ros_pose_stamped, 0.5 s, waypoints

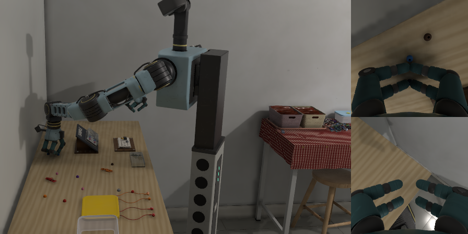R 412 -391 84, 39 -17 -91, -42 -91 0, 21, tips 19 -19 109, 19 18 109, -19 18 109, -19 -18 109. L 565 189 1, 4 0 -100, 4 -100 0, 0, tips 19 7 108, 19 -7 108, -19 -8 109, -19 9 109. Base. Camera -456 1812 765, 26 -92 -29, -96 -29 6
right_pose: {position: {x: 0.4118, y: -0.3912, z: 0.0837}, orientation: {x: 0.953, y: -0.210, z: 0.213, w: 0.045}}
right_gripper: {position: 0.0210}
right_thumb: {thumb_x: 0.0186, thumb_y: -0.0187, thumb_z: 0.1093}
right_index: {index_x: 0.0186, index_y: 0.0185, index_z: 0.1092}
right_middle: {middle_x: -0.0186, middle_y: 0.0185, middle_z: 0.1090}
right_ring: {ring_x: -0.0186, ring_y: -0.0185, ring_z: 0.1092}
left_pose: {position: {x: 0.5651, y: 0.1889, z: 0.0014}, orientation: {x: -1.000, y: -0.021, z: -0.018, w: 0.002}}
left_gripper: {position: 0.0000}
left_thumb: {thumb_x: 0.0186, thumb_y: 0.0069, thumb_z: 0.1080}
left_index: {index_x: 0.0186, index_y: -0.0067, index_z: 0.1078}
left_middle: {middle_x: -0.0186, middle_y: -0.0082, middle_z: 0.1090}
left_ring: {ring_x: -0.0186, ring_y: 0.0090, ring_z: 0.1090}
base: {forward: 0.0000, left: 0.0000, turn_left: 0.000}

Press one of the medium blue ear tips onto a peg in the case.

right_thumb: {thumb_x: 0.0186, thumb_y: -0.0188, thumb_z: 0.1092}
right_index: {index_x: 0.0186, index_y: 0.0185, index_z: 0.1091}
right_middle: {middle_x: -0.0186, middle_y: 0.0181, middle_z: 0.1087}
right_ring: {ring_x: -0.0186, ring_y: -0.0190, ring_z: 0.1092}
left_pose: {position: {x: 0.5646, y: 0.1882, z: 0.0194}, orientation: {x: -1.000, y: -0.021, z: -0.018, w: 0.001}}
left_thumb: {thumb_x: 0.0186, thumb_y: 0.0076, thumb_z: 0.1082}
left_index: {index_x: 0.0186, index_y: -0.0063, index_z: 0.1078}
left_middle: {middle_x: -0.0186, middle_y: -0.0062, middle_z: 0.1080}
left_ring: {ring_x: -0.0186, ring_y: 0.0070, ring_z: 0.1080}
